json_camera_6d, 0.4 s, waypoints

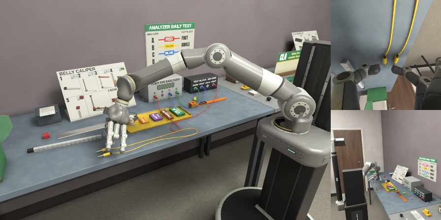R -262 143 989, -35 93 9, 44 25 -86, 26, tips 0 -26 158, 30 125 156, 0 24 160, -30 125 157. Base. Camera 604, -1 -90 -43
{"arm": {"position": [-0.262, 0.143, 0.989], "rotation": [0.826, 0.265, 0.498, 0.440, 0.252, -0.862], "gripper": 0.026, "thumb": [0.000, -0.026, 0.158], "index": [0.030, 0.125, 0.156], "middle": [0.000, 0.024, 0.160], "ring": [-0.030, 0.125, 0.157]}, "base": [0.000, 0.000, 0.000]}

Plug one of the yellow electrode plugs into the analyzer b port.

{"arm": {"position": [-0.272, 0.179, 0.998], "rotation": [0.824, 0.273, 0.496, 0.434, 0.259, -0.863], "gripper": 0.028, "thumb": [0.000, -0.026, 0.158], "index": [0.030, 0.125, 0.156], "middle": [0.000, 0.024, 0.160], "ring": [-0.030, 0.125, 0.157]}, "base": [0.000, 0.000, 0.000]}
